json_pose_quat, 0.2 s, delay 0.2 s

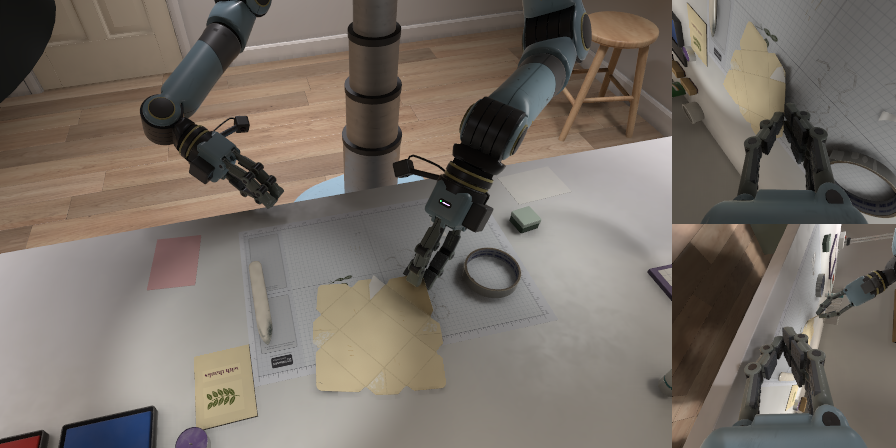R 505 90 35, -8 89 -44, -4 44 90, 0. L 529 373 35, 59 -11 -80, -79 15 -60, 0. Camera 918 511 580, -56 -39 -73, -54 84 -4
{"right": {"position": [0.505, 0.090, 0.035], "rotation": [0.025, 0.037, -0.848, -0.528], "gripper": 0.000}, "left": {"position": [0.529, 0.373, 0.035], "rotation": [0.203, -0.604, 0.732, -0.241], "gripper": 0.000}}

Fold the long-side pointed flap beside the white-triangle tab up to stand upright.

{"left": {"position": [0.482, 0.310, 0.033], "rotation": [0.226, -0.603, 0.718, -0.264]}}
